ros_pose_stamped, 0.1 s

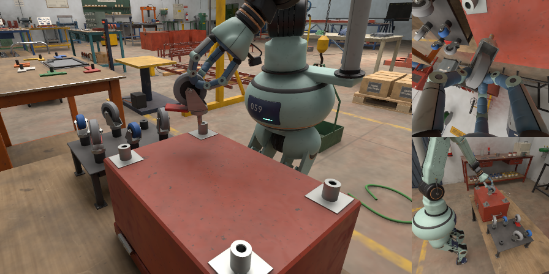R 457 117 393, 53 -40 -75, 63 78 2, 15, tips 0 -25 146, 6 9 141, -6 9 141. Base. Camera 809 569 523, -58 -70 -42, -77 64 -1
pose: {position: {x: 0.4567, y: 0.1166, z: 0.3933}, orientation: {x: 0.316, y: 0.880, z: -0.109, w: 0.338}}
gripper: {position: 0.0147}
thumb: {thumb_x: 0.0000, thumb_y: -0.0245, thumb_z: 0.1456}
index: {index_x: 0.0059, index_y: 0.0087, index_z: 0.1414}
middle: {middle_x: -0.0063, middle_y: 0.0091, middle_z: 0.1415}
base: {forward: 0.0000, left: 0.0000, turn_left: 0.000}

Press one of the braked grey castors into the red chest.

pose: {position: {x: 0.4516, y: 0.1701, z: 0.3957}, orientation: {x: 0.277, y: 0.893, z: -0.094, w: 0.342}}
gripper: {position: 0.0127}
thumb: {thumb_x: 0.0000, thumb_y: 0.0111, thumb_z: 0.1226}
index: {index_x: -0.0001, index_y: -0.0162, index_z: 0.1293}
middle: {middle_x: -0.0022, middle_y: -0.0158, middle_z: 0.1304}
